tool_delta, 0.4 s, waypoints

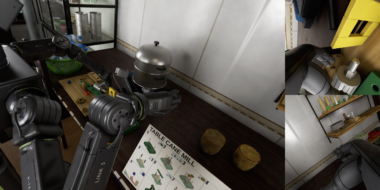R 91 257 376, 17 33 93, 98 -10 -14, 81, tips 13 -10 103, 18 89 104, 3 90 105, -11 90 102, -24 88 86. L -211 683 981, -57 79 22, -58 -20 -79, 63, tips 13 -2 105, 20 -77 105, 5 -77 105, -8 -34 56, -18 -33 50. Base. Camera 752, 8 59 80, 99 -14 0

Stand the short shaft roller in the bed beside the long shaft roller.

R500500500500500500500t500500500 L500501544499500501501t500500500i500500500m500500500r500500500l500500500
